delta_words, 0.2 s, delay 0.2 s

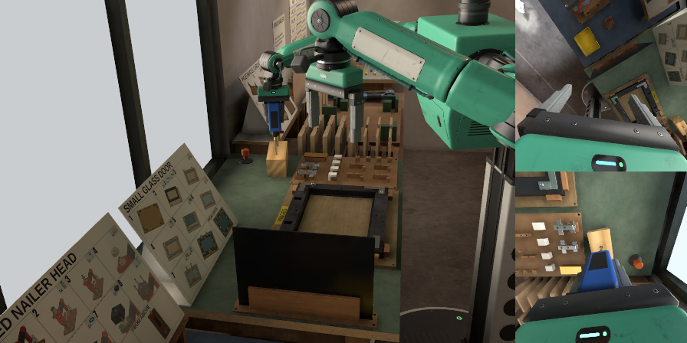R 26 626 1866, 0 100 -2, -100 0 8, 42. L 127 354 985, 1 100 0, -56 0 83, 110. Base. Camera 821, -2 41 91, 100 6 0

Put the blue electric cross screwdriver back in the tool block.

R left 1 down 38 close 10 L right 0 tipaway 0 B500500500
